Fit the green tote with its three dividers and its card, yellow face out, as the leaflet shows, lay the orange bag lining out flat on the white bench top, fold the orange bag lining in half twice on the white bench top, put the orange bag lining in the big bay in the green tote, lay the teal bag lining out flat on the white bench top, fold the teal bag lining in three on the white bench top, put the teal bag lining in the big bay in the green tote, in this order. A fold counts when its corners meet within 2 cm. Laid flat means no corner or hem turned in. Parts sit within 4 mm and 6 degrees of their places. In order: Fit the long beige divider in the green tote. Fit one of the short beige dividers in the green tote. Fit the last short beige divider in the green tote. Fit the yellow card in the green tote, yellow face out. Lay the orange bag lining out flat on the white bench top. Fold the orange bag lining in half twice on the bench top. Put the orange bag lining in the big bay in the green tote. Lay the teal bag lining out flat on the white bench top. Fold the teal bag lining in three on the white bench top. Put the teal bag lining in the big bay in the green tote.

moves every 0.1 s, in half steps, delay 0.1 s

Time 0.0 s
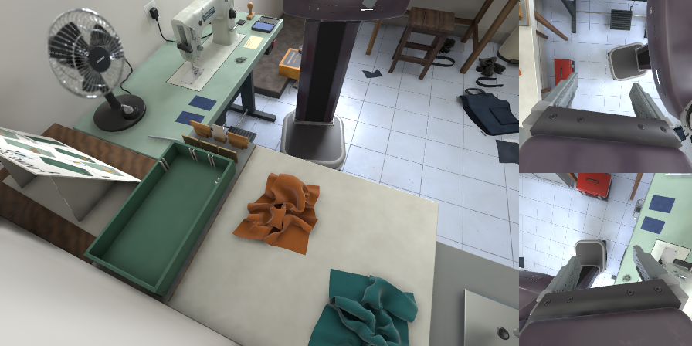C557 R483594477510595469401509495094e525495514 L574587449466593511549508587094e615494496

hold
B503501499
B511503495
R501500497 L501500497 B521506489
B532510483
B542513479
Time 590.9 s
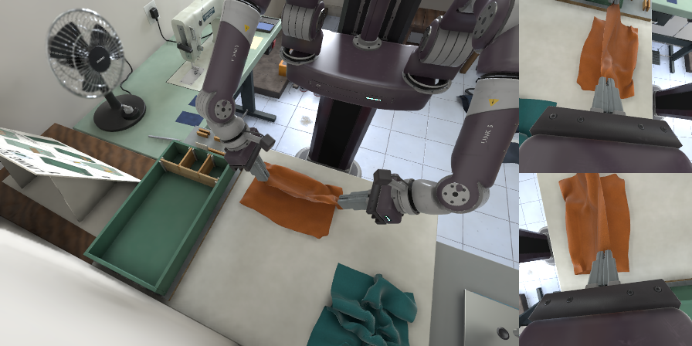C557 R497637342539591483461499408002e502543399 L543636322435570529541501591002e598552356

R521434571503508500500 L515436561503506500500
R523440577502506499500 L517442564500506500500
R524446579502506499500 L518444565500506500500
R523450574502506499500 L519448563501506502500
R516468547 L514468541
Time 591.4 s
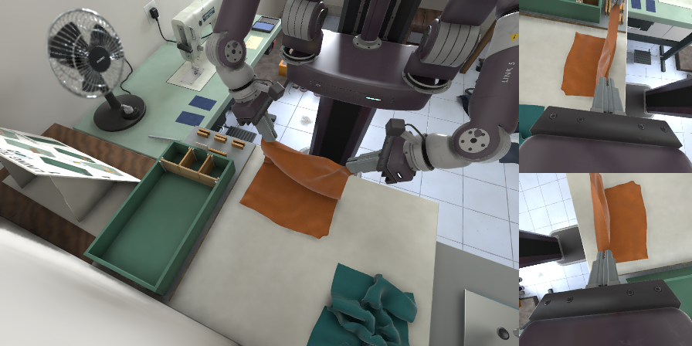C557 R503622360537591480454499411002e511529419 L548621338436570532545501589002e603539371

R507488518 L506488516502504499500
L500498500502502499500
L499500498
hold
hold
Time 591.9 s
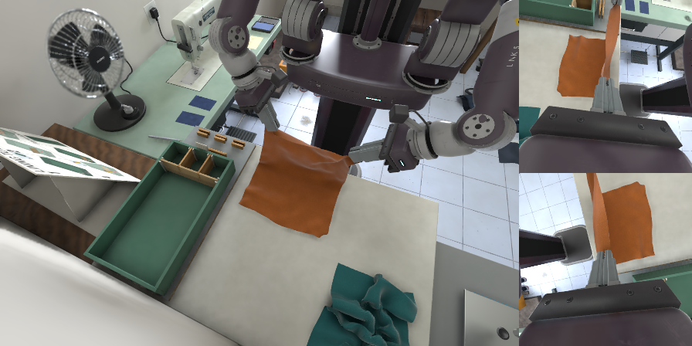C557 R504621362538591481454500411002e512528420 L548620339436570533546500589002e603538373

R502496506 L502496506
hold
hold
hold
hold
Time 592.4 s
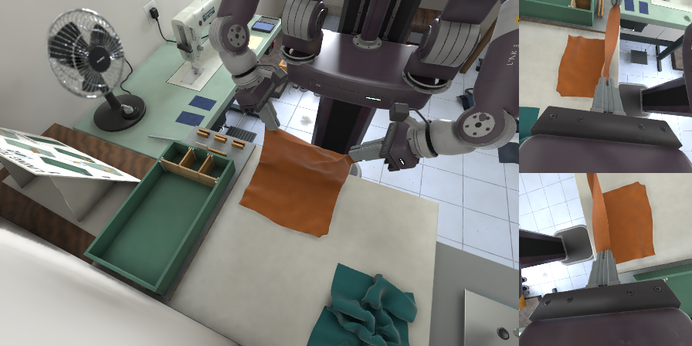C557 R504621363538591481454500411002e512528421 L548619340436570533546500589002e603538373

hold
L501498504
R492512491 L492512494
R477538467500498500500 L475538474500496500500
R465558449501496502500 L464558457498494501500
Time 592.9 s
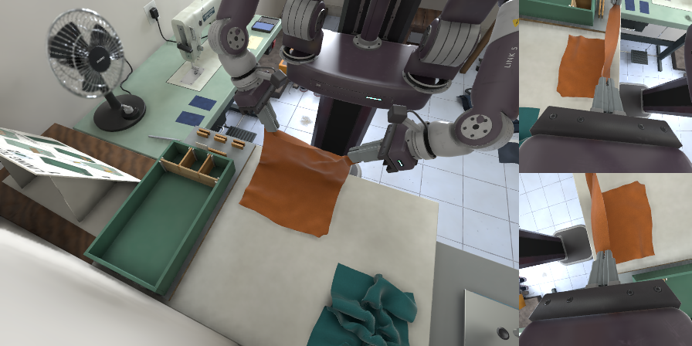C557 R502624360538591481455500411002e510530416 L546623338436570532545500589002e601540370

R462566443500494503500 L462564451498494501500
R466566447 L466564453
R472564451498498501500 L471564454498496501500
R476564452 L475564455
R479566453 L477566454
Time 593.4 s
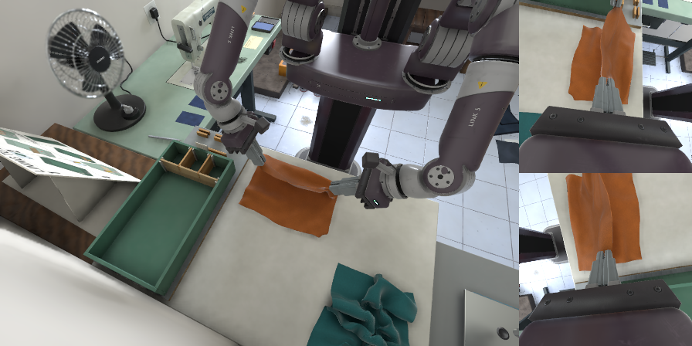C557 R493641346538591483458501409002e500544400 L537640325435570531543500590002e595555356

R481562459 L480562457
R483554464 L483556464
R486548470 L488548471
R488546473 L490544472
R492534481 L492534478
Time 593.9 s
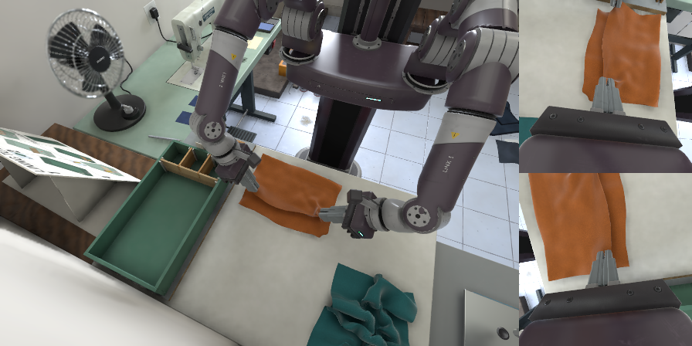C557 R488656336538591483458501409002e495558390 L533655315435570531543500590002e591570346

R497516490 L497518490
hold
hold
L500496503
hold
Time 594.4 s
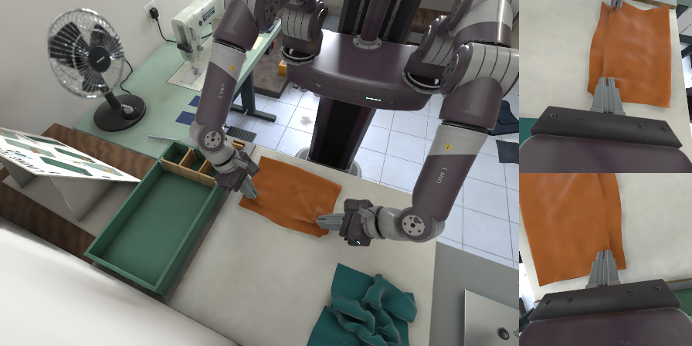C557 R488658335538591483458500409002e494560389 L532657314435570530542501591002e590572345

hold
R500500500 L499498498
R500500500 L499498498
R500498500
hold
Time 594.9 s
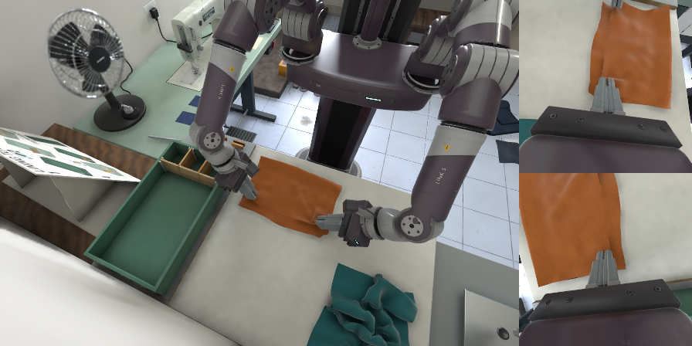C557 R488659334538591483458500409002e494560388 L532657313435570530542501591002e590572345

hold
R497502490 L498502494
R492508478500500500518 L494506487500500500518
R489508475 L492508481
R491506476498500501515 L491506476500500500515
R488502471 L488504471
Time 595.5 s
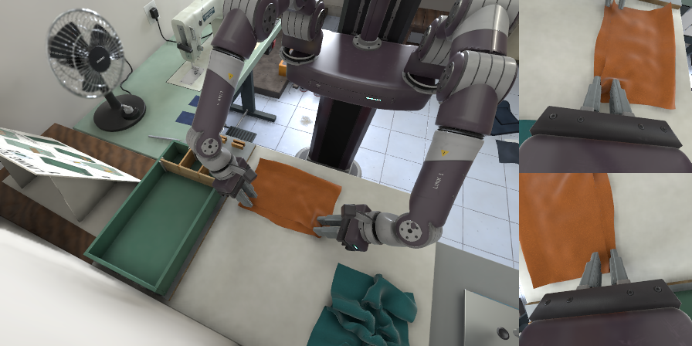C557 R486660330538591483458500409032e493565385 L530658310435570530542501591032e589576343

R486500465 L486500465
R484486466 L484486466
R491470476500500500493 L491468476497498500492
R506458508499500498500 L506458508
R524454538497502497487 L522458539500498500488
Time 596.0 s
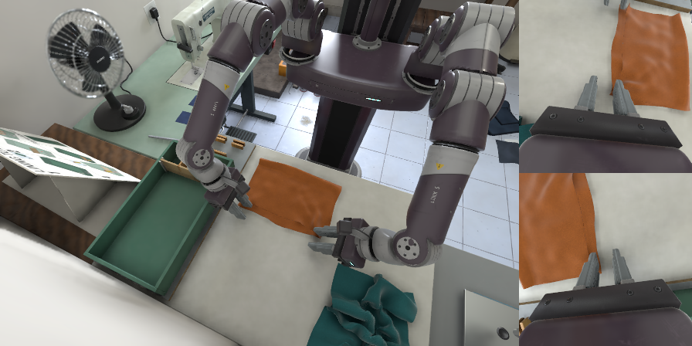C557 R483657322538591483458500409025e492566383 L527655302435570529542501591024e588577341

R537460563497502497500 L538462564
R545466575499502496488 L547470578500500500488
R546472579 L548474582502500499500
R542474575500500494500 L544478578
R528484549 L530486551503500500500
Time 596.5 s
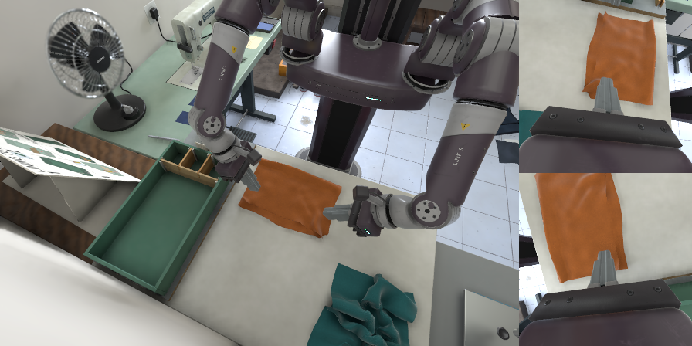C557 R493648339540590480456499410000e498549396 L537647320434570528540501591000e595559353

R512494521 L512494521
hold
hold
hold
hold
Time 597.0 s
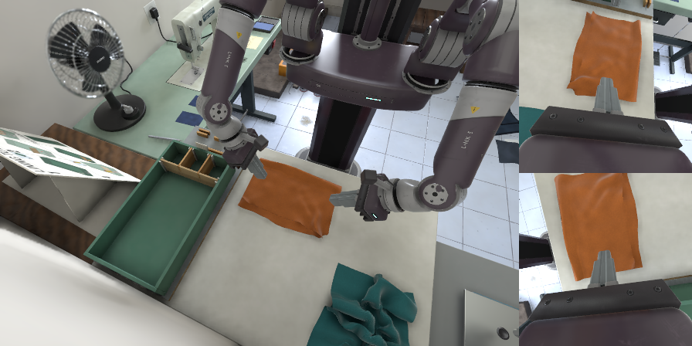C557 R495647343541589481457501410000e498548397 L540646323434570529541500591000e595558354

R502496506 L504498505
L504498505
R503498503
hold
hold
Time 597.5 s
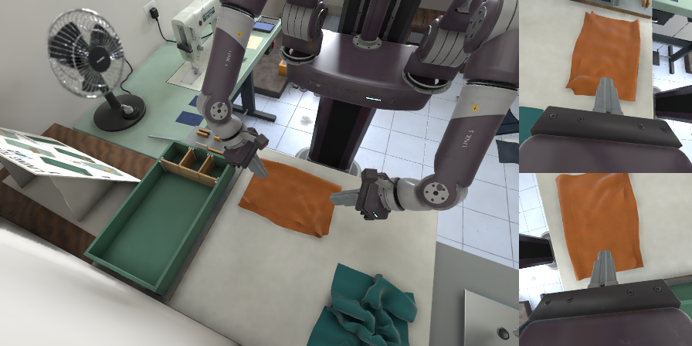C557 R495647344541589481457501410000e499548397 L540646324434570529541500591000e596558354

hold
R520504530497500497500 L502504537
R539510559496502493500 L501508572501498502500
R546510574494502490500 L502508590501496504500
R548512572494500490500e503494519 L502510590501496504500e505490546
R547516568495500491500e501492510 L501516582503498503500e504496541
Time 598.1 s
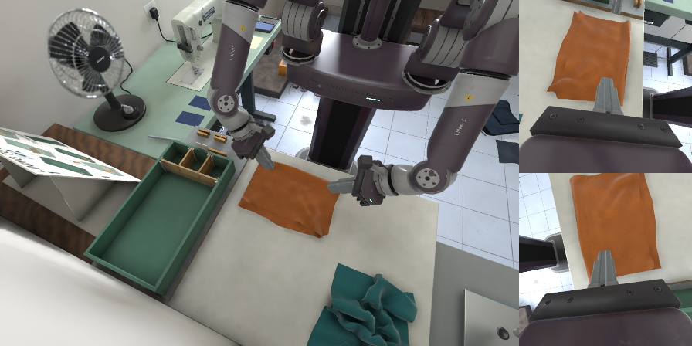C557 R503649355546586477456500410000e501544404 L540648338433568528539501592000e596554363

R540522560496500493500 L504522573503498503500
R529532546 L507530555
R517538533 L510536533
R505532509 L503532510
R497522490 L495522491
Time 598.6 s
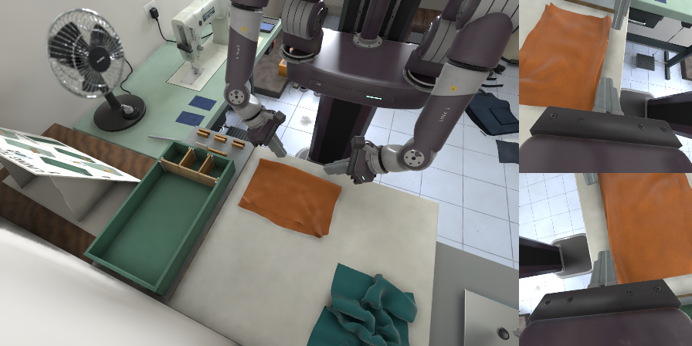C557 R511657367550583475456500410000e499547405 L541655352431567528537500593000e596557366

R492514481 L492514481
R490512479499500498500 L493512480
R492510481 L495512481
R492508481 L493510482
R495506488 L495506488
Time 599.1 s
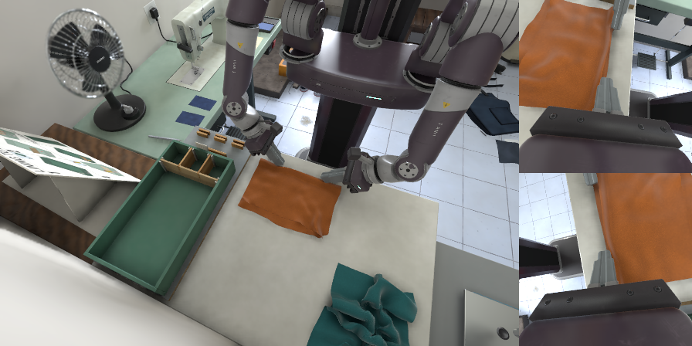C557 R508661362551583475456500410000e497551400 L539660347431567528538500593000e594562362

R500504497 L497504497
L501500502
R501500502
Re512508514 L501498502
Re510510512 Le499502498
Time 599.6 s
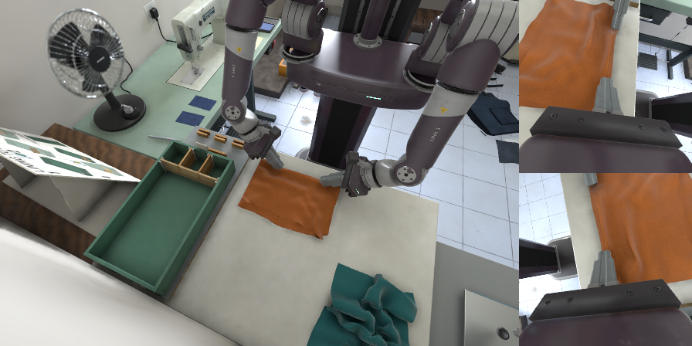C557 R508662361550583475456500410000e497553400 L539661346431567528537500593000e594562362

hold
hold
hold
hold
R500498500 L500500500
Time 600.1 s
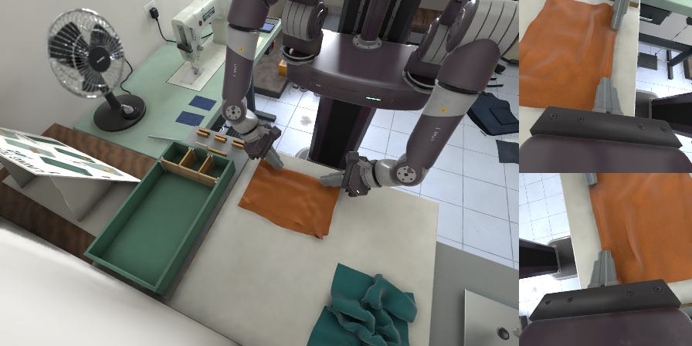C557 R508662361550583475456500410000e498553402 L538661346431567528537500593000e594562362

R499500498 L500500500
L500500500
hold
hold
R500498503506496513500 L492496506500504500500
R497496503512492524500 L479494512500508500500
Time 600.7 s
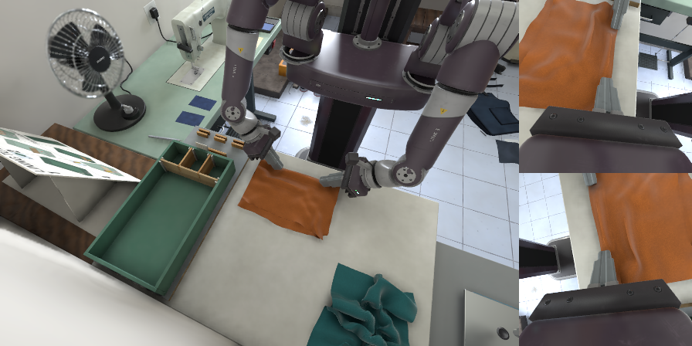C557 R508662360550583476456500410000e499553401 L538661346431567528537500593000e593563361

R493496504508494519500 L463494521
R487496506 L450496524
R484498509 L442498528
R483500504 L441500523
R481500487 L452500502
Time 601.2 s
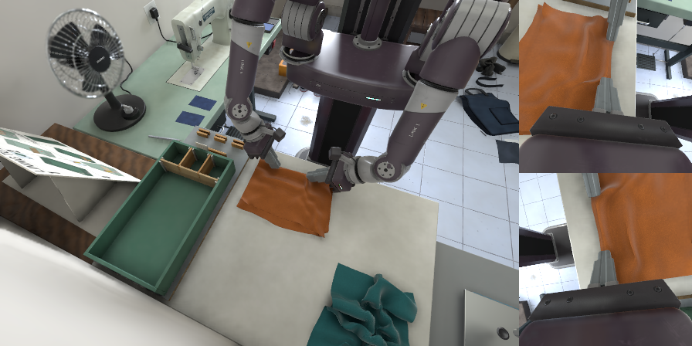C557 R505662361541589482459500409000e500551401 L526660352432567531541500591000e585563364

R479498468 L465498474
R477498454 L473498455
R476498447 L475498445
R476498447 L476498444
R476498447 L476498444
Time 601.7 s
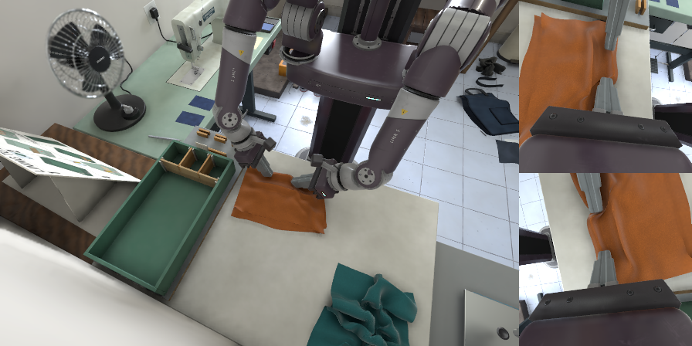C557 R498662351541589482460500409000e496555395 L517660343432567531541499591000e581568359

R476498447 L476498444
R475498445 L478498446
R475498445 L478498446
R475496445 L476498444497498500500
R476498447 L476498444
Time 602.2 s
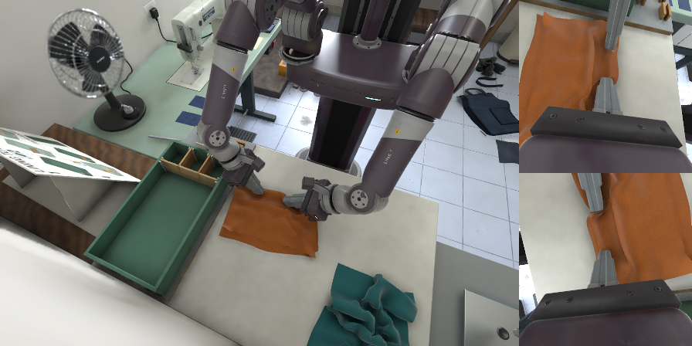C557 R491662337542589482460501409000e493562388 L510660328432567531541499591000e578575351

R476498447 L476498444
R477496448 L478496446
R480490451 L482490450
R494470471 L500470466
R507448496498502501500 L525448487
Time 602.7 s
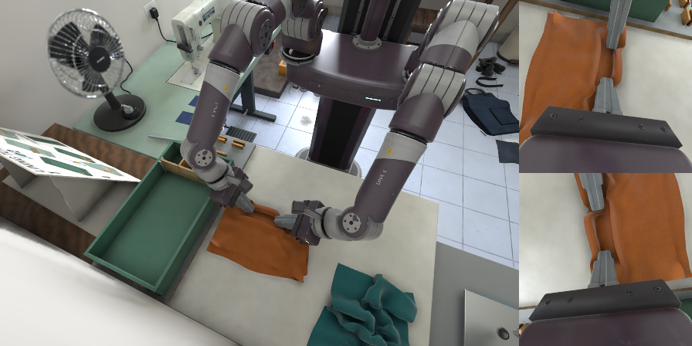C557 R485660323541589482460501409000e491569382 L505659314433567531541499591000e576582345

R519444526497508500500 L562446511
R528456549497514497500 L588456530499500498500
R533464561497516497500 L602466537
R534468565500514497500 L605470537499502496500
R533468567500514497500 L606472539
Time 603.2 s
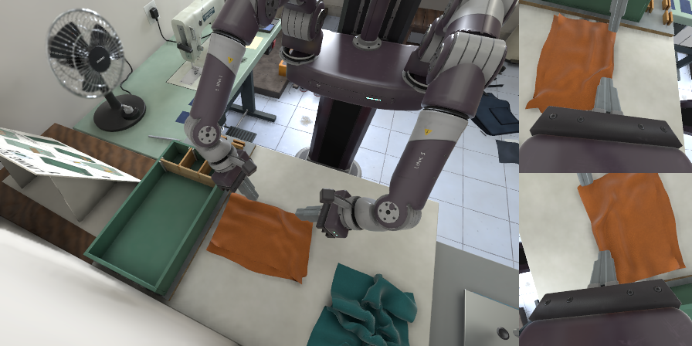C557 R491649332540588476451499413000e496552393 L524648318433568529540501592000e589564350

R532470562500514497500 L600474538502502496500
R522482542500508497500 L564482527
R509494516 L524492513500502497500
R500500503502500499500
hold
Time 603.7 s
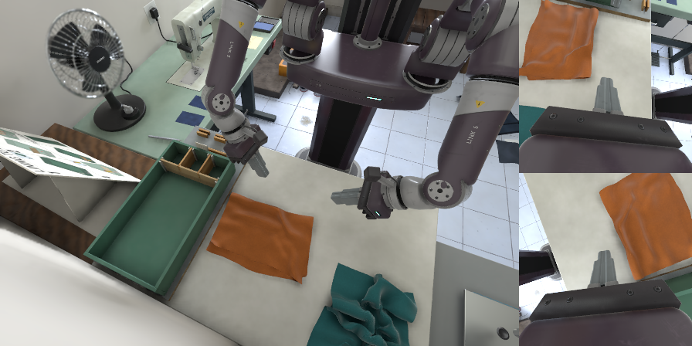C557 R496644342540588473444499417000e500545399 L540644324434570529540500592000e596557355

hold
hold
hold
hold
R501498502 L501498502
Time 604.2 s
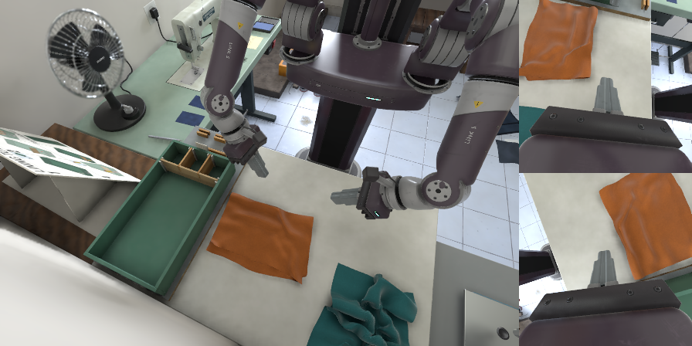C557 R496644343540588473444500417000e500545400 L540644324435570529541500591000e596557355

hold
L503498503
hold
hold
R490514479498494504510
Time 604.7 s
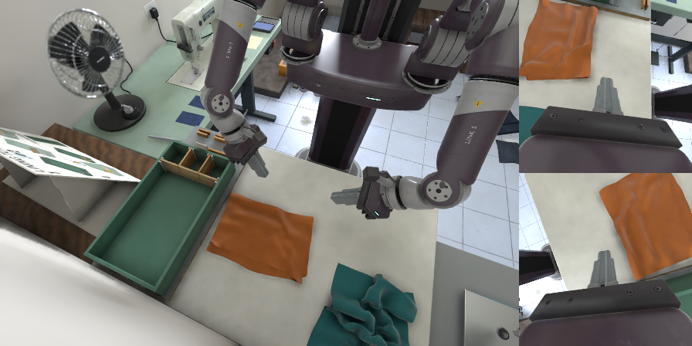C557 R496644343540588473444500417000e500545400 L540644324435570529541500591000e596557355

R480532457498488507511
R475542445496484508500
R475542445496486508500
R482536457496488508500
R488532471497492505500
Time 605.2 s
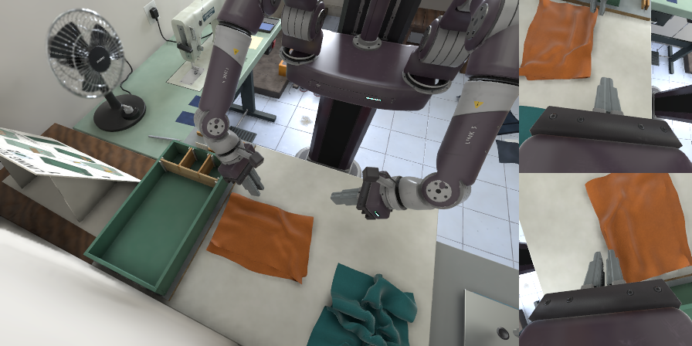C557 R491653331538589476454496411011e496557389 L540644324435570529541500591000e596556355

R494530487
R497528497497500503503
R500526500 L501498502
R501526502
R501516502500500500500
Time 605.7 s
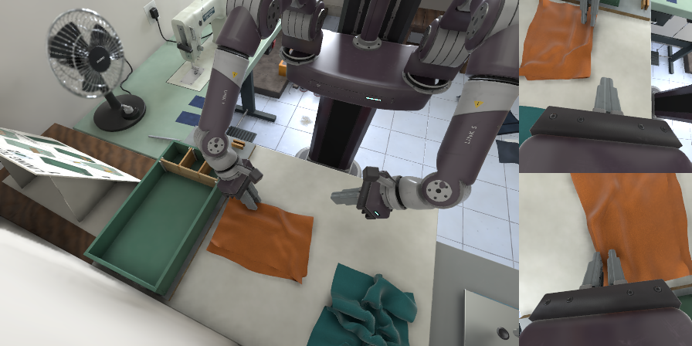C557 R489661328537590476456494410014e495563386 L540644324435570529541500591000e596556355

hold
R500502503500500500497
R500502503500500500509
hold
hold
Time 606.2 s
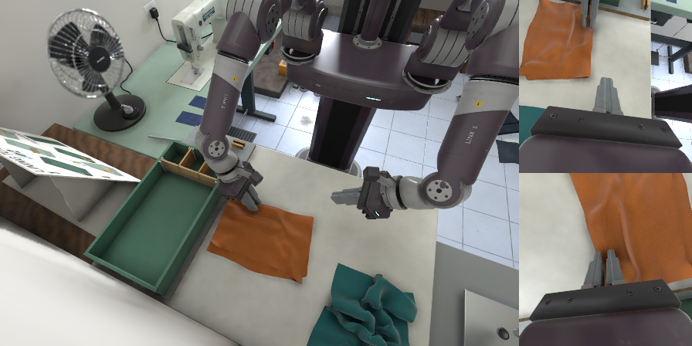C557 R489662328537590476456494410013e494564386 L540644324435570529541500591000e596557355

hold
hold
R501502502493500504500
R500502500487500506510
R499502498
R499504496497500503509
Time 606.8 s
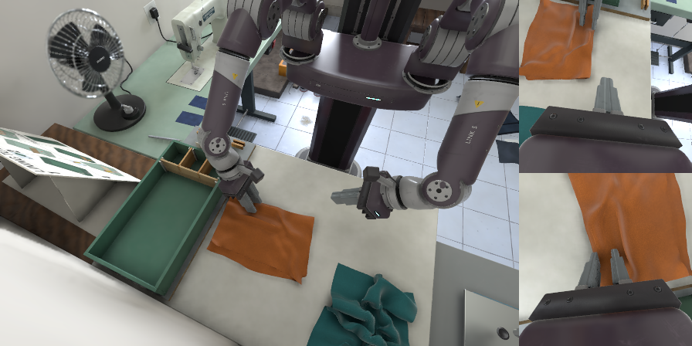C557 R489662328534589471456488411023e495563387 L540644324435570529541500591000e596557355

R496504493500500500500
R496504493502500499509
R497504490504500499500
R497506490504500499509
R498504491503500497500
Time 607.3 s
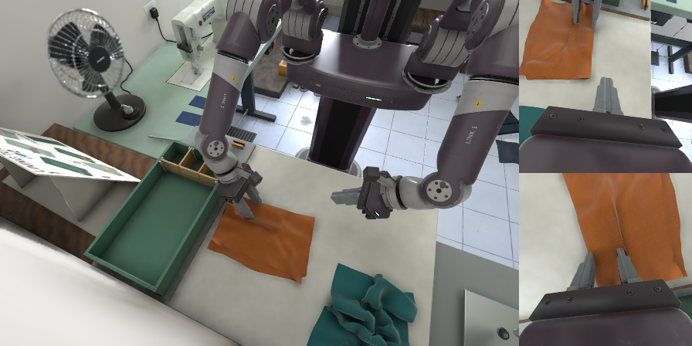C557 R488662325535590473457491410050e494565385 L540644324435570529541500591000e596557355

R496504493502500499509
R497504490502500499500
R497504490503500500509
R498504491
R496504493500502500509
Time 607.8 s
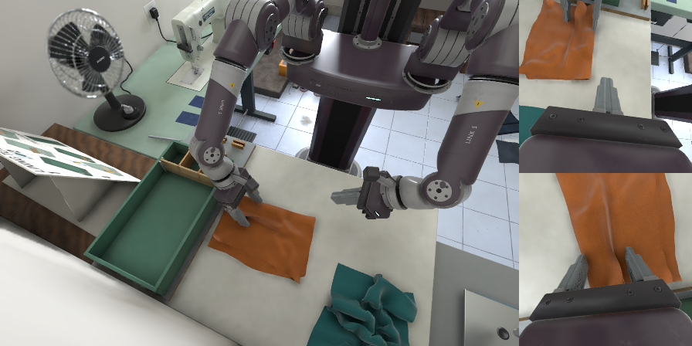C557 R487662323537590476457494410068e493567383 L540644324435570529541500591000e596557355

R496504493
R495504491500500500509
R495504488
R497504490500500500505
R498504491
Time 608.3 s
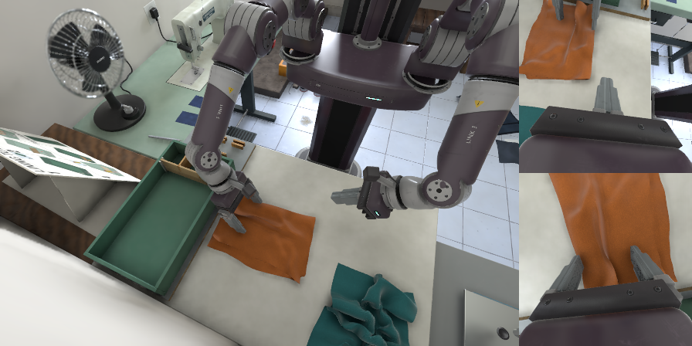C557 R486662320538590478456496410092e492570382 L540644324435570529541500591000e596557355

R498504494
hold
hold
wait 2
R499480498
R494458500497502500500
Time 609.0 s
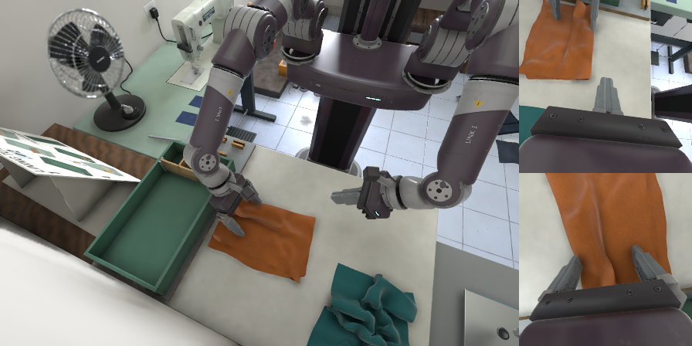C557 R485661319538590478456496410091e492570381 L540644324435570529541500591000e596557355

R480438501494510492500
R464434501491520484500
R452432502489526478500
R446432501488528476500
R446432501488528476500
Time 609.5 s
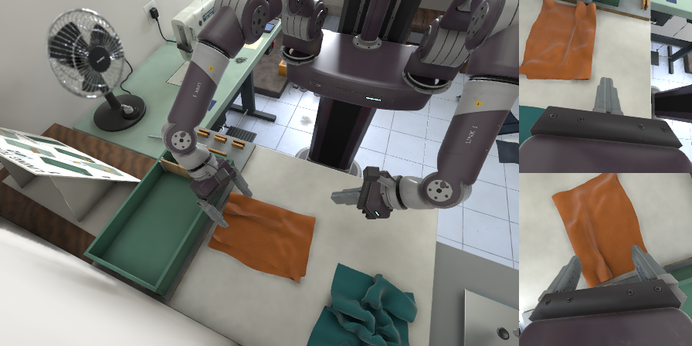C557 R475644319544582464440497420091e486563388 L540644324435570529541500591000e596556355

R450438500488526476500
R469460500493516485500
R490484501498506494500
hold
hold
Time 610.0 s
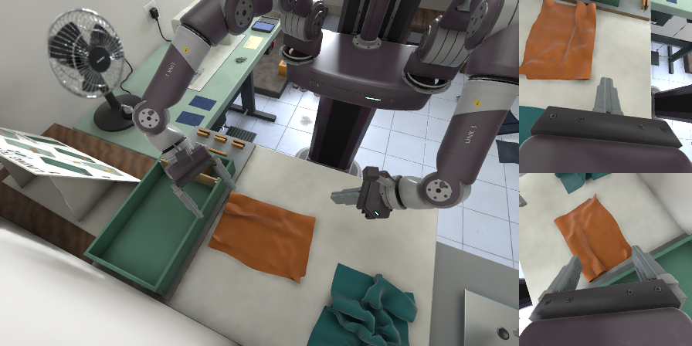C557 R468636319548574453430500428091e482562392 L540644324435570529541500591000e596556355

hold
hold
R501500502
hold
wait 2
R525520508505488509491
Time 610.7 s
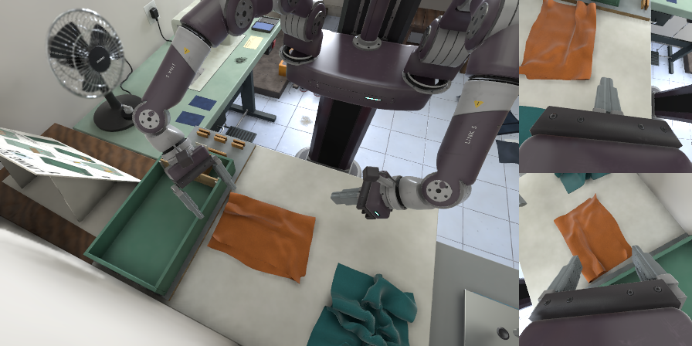C557 R468636319548574454431500428091e482562392 L540644324435570529541500591000e596556355

R547542513511478519483
R558552514514474522500
R557548515515472524492
R555550516515472524500
R548550514514474522500
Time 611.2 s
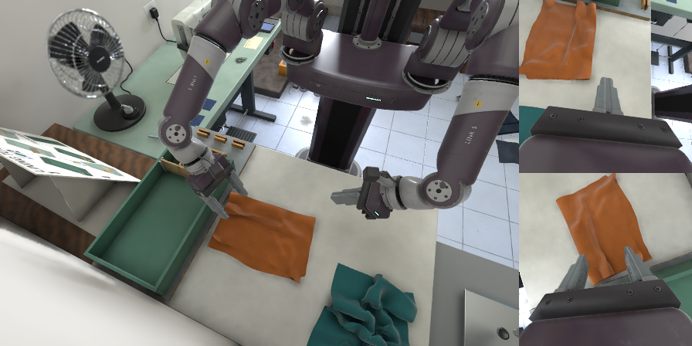C557 R480648322542586471447498415066e491562386 L540644324435570529541500591000e596556355

R532554510509484514500
R516554507
R505540503501498502500
R501524502
R500516500
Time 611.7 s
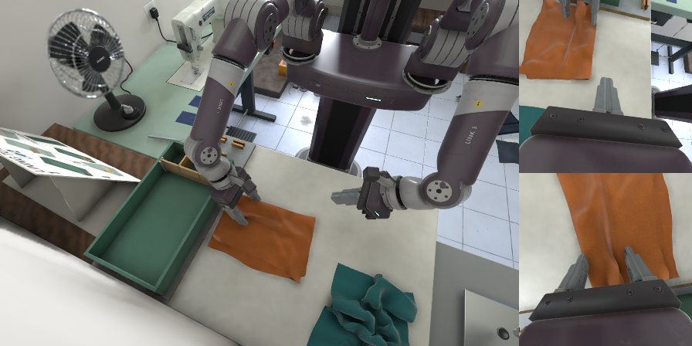C557 R486661323537591481456499410066e493568382 L540644324435570529541500591000e596556355

R501516502
hold
R500506503
hold
hold
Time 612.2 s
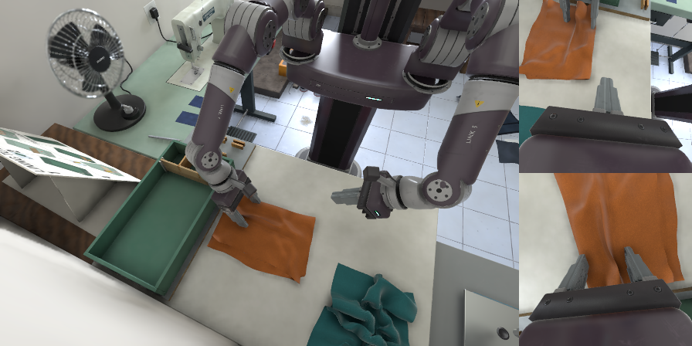C557 R486662323537591481456499410067e493569382 L540644324435570529541500591000e596557355

hold
R501506502498500501504
R500504500
R500506500500500500506
R499506498
R499504496497500500505
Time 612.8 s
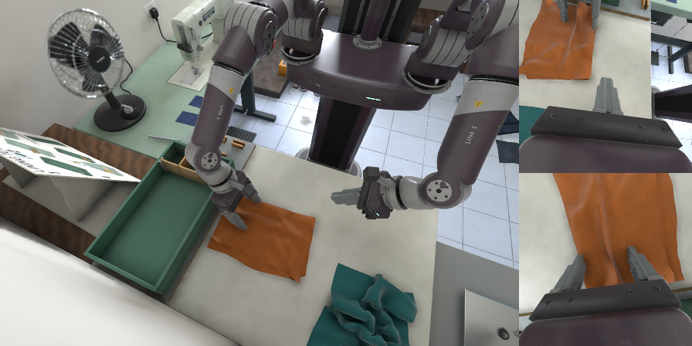C557 R486662323537591481456499410076e492570382 L540644324435570529541500591000e596557355

R498504494
R499506496498500501504
R499506496
R499506496498500501504
R498504494
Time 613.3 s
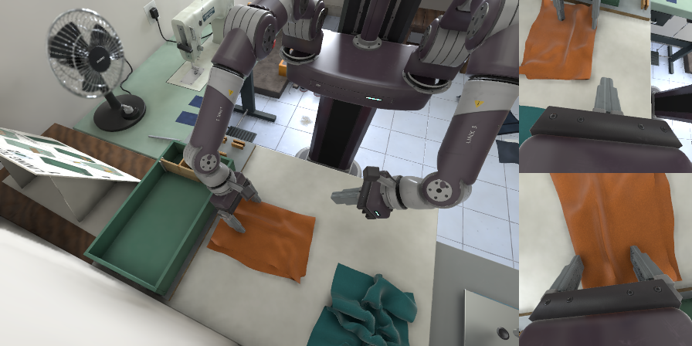C557 R485662321537591481456499410090e492571381 L540644324435570529541500591000e596557355

R499504496498500501503
R499506496
R500506497
R500504497
hold
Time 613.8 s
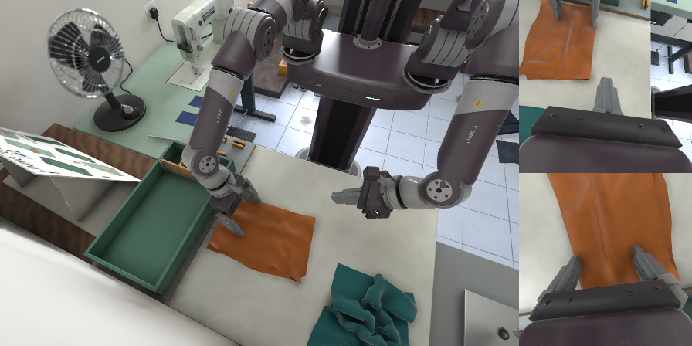C557 R485662320537591481456499410093e492572380 L540644324435570529541500591000e596557355

hold
hold
R501492502 L480506470501498502500
R501480502 L458512438501496502500
R501474502 L447518424501496502500
